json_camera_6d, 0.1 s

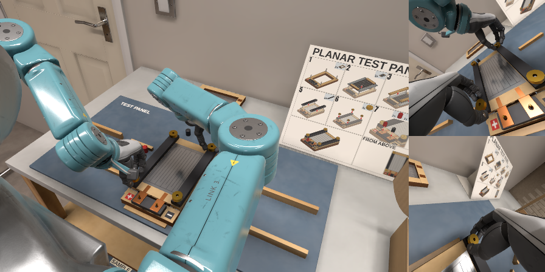R 20 28 786, 0 74 67, 100 1 -1, 17, tips 14 30 124, 24 63 125, 6 62 125. L -173 97 706, 0 74 67, -22 66 -72, 32, tips 15 -24 124, 24 -70 126, 7 -70 125. Base. Camera 614, 0 -74 -67
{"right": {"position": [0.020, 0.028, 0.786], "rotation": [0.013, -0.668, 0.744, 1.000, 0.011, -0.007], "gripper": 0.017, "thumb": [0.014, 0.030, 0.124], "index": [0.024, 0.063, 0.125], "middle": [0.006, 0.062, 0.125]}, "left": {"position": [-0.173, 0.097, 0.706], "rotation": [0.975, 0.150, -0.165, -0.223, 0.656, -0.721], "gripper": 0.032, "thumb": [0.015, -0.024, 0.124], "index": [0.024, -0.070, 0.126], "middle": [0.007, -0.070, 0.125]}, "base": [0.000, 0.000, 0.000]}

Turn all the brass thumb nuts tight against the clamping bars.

{"right": {"position": [0.019, 0.028, 0.786], "rotation": [0.250, -0.647, 0.720, 0.968, 0.169, -0.183], "gripper": 0.002, "thumb": [0.017, 0.042, 0.121], "index": [0.023, 0.058, 0.123], "middle": [0.006, 0.058, 0.123]}, "left": {"position": [-0.174, 0.098, 0.706], "rotation": [0.974, 0.153, -0.165, -0.225, 0.655, -0.721], "gripper": 0.032, "thumb": [0.015, -0.023, 0.124], "index": [0.024, -0.071, 0.126], "middle": [0.007, -0.070, 0.125]}, "base": [0.000, 0.000, 0.000]}
